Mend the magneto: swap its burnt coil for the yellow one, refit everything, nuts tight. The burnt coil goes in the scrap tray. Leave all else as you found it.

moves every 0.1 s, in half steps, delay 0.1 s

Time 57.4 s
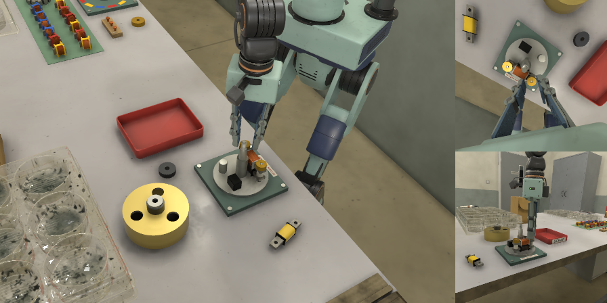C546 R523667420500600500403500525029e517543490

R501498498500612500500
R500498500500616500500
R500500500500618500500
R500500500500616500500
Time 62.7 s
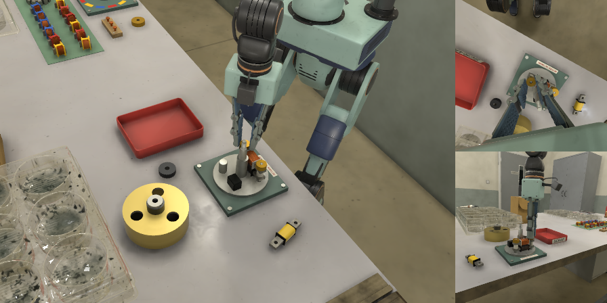C546 R522667420500600500600500492021e541536480

R502500501500384500500e465504515
R500500500501384498500
R500500500501386498500
R502500501500384500500
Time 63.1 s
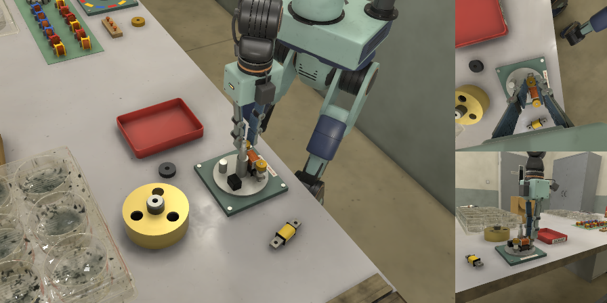C546 R522667420500600500577500563021e535536483

R502500501500386500500
R502500501502384499500
R502500501502384499500
R502500501501384498500
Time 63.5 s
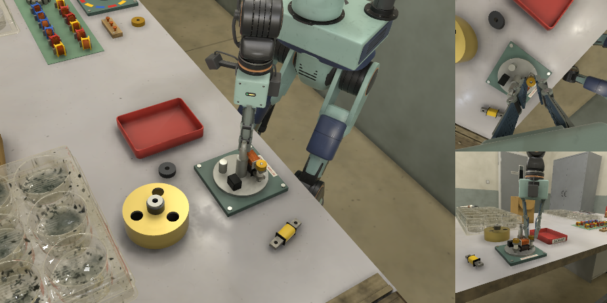C546 R523667420500600500501500600021e528538486

R502500501501384498500
R502500501501384498500
R502500501501384498500
R502500501501392498500
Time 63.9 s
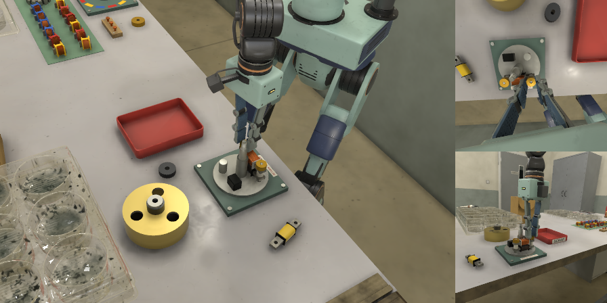C546 R523667420500600500417500556021e518543490

R502500501501432498500
R502500501500474500500
hold
hold
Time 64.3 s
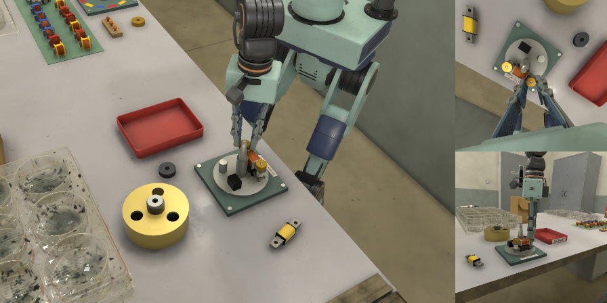C546 R523667420500600500402500518021e515544491

R502500501501502498510
R502500501501502498507
hold
hold
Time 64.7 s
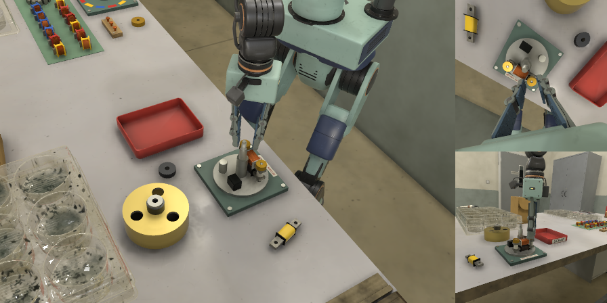C546 R523667420501600500402501518029e515545491

R498500499500508500500
R498500499500550500500
R500498500499592502500
R500498500499612502500
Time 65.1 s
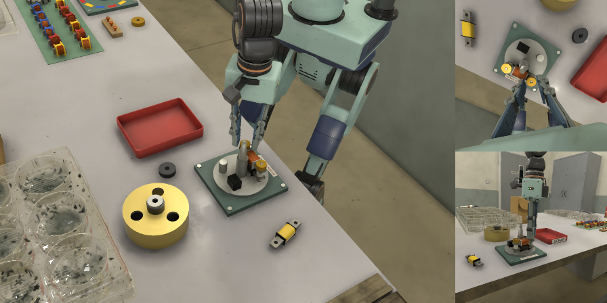C546 R523667420501600500409501542029e519542490

R500498500500616500500
R500500500500616500500
R500500500500616500500
R500500500500616500500
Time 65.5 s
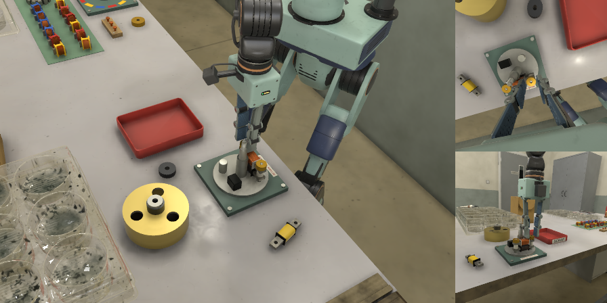C546 R523667420500600500474500597029e527539486

R500500500500614500500
R500500500500618500500
R500500500502616501500
R500500500502616501500
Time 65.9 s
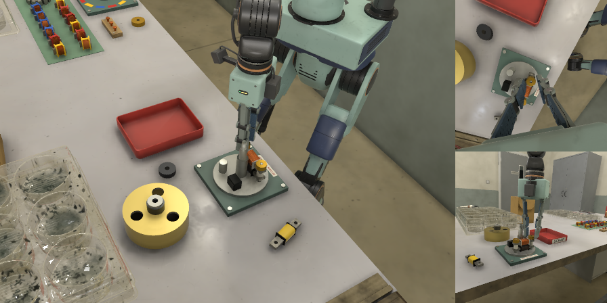C546 R523667420501600500548500588029e532537484

R500500500499614502500
R500500500499616502500
R500500500500616500500
R500500500500618500500
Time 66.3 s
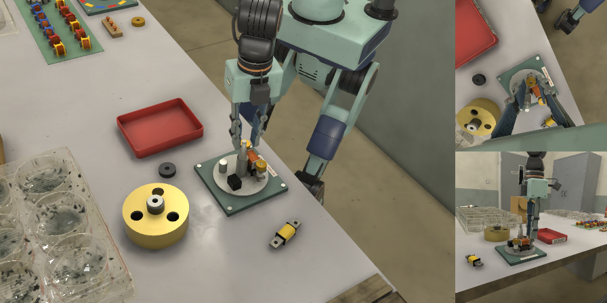C546 R523667420500600500600500509029e541535480

R500498500500618500500
R500500500500614500500
R498500499500614500500
R500500500500616500500
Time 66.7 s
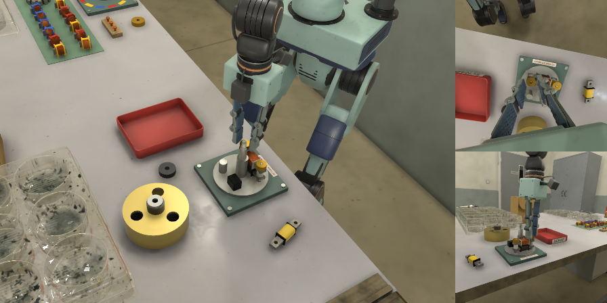C546 R522667420500600500578500437029e546535478

R500500500500614500500
R500500500502616501500
R500502500502614501500
R500500500499616502500
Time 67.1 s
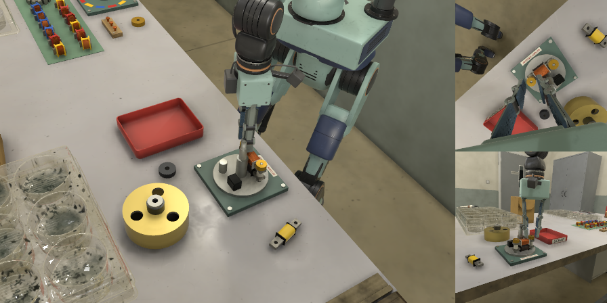C546 R522667420501600500502500400029e552535476

R499500502499616502500
R500500500500616500500
R500502500500616500500
R500502500500614500500
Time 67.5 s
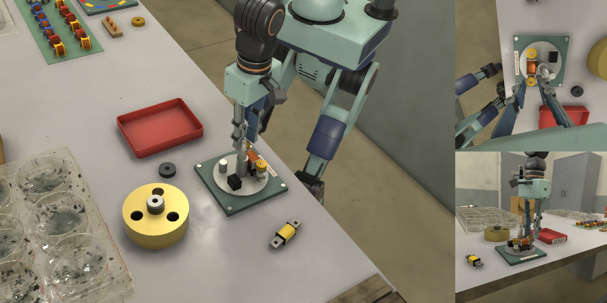C546 R522667420500600500424500435029e559536473

R502502501500616500500
R500502500500616500500
R499502502502606501484
R500500500502568501500
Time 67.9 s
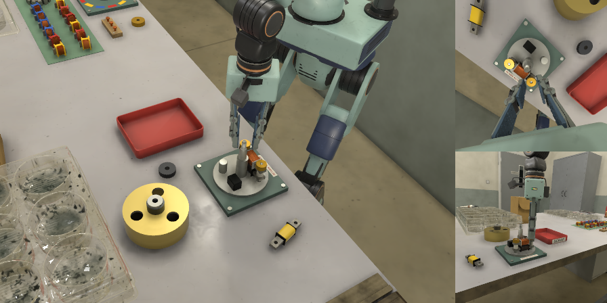C546 R522667420500600500403500526029e567539468

R501500498500526500500
hold
hold
hold
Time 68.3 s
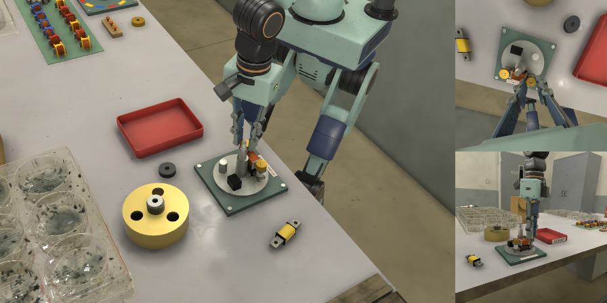C546 R522667420500600500411500545022e568539468

hold
hold
R500500500500450500500
R500500500500402500500
R500500500500384500500
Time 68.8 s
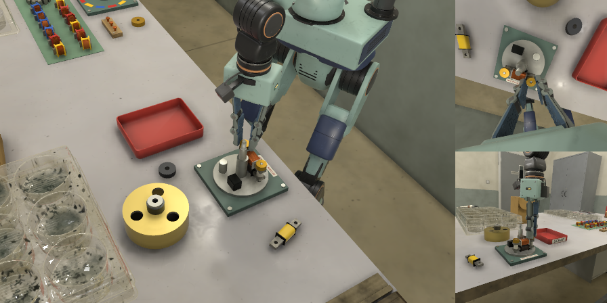C546 R522667420500600500405500532022e567539468

R500500500500384500500
R500500500500384500500
R500500500499384498500
R500500500499384498500
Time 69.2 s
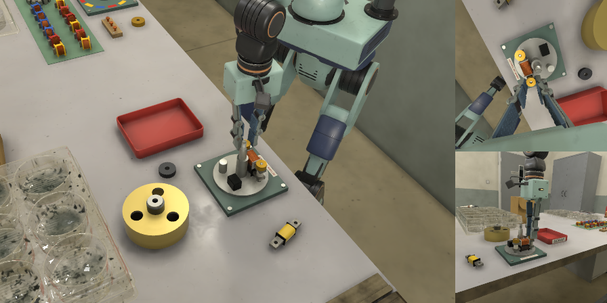C546 R522667420499600500415500448022e560537471

R502500501500384500500
R502500501500384500500
R502500501501384498500
R502500501501384498500
